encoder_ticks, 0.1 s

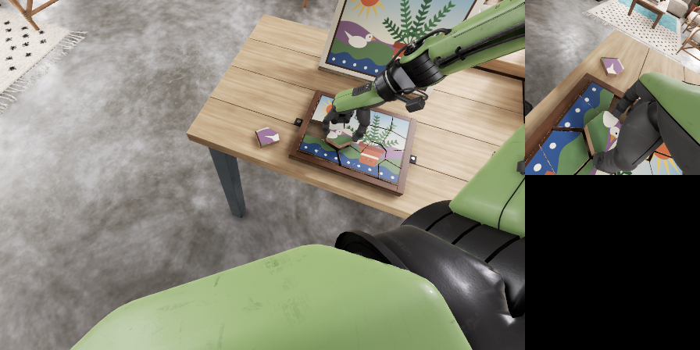R joints -52 123 104 26 85, 404 -314 48, -20 7 -98, 59 80 -6, 35, tips 16 12 125, 15 80 125, 7 45 62, -10 43 55. Torso joints 643. Base. Head -17 64. Camera 109 -18 577, 42 -13 -90, -30 -95 0
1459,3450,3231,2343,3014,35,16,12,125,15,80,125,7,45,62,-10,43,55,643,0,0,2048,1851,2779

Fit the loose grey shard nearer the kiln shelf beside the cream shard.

1457,3460,3231,2342,3016,20,17,24,123,16,69,124,7,45,62,-10,42,56,643,0,0,2048,1851,2779
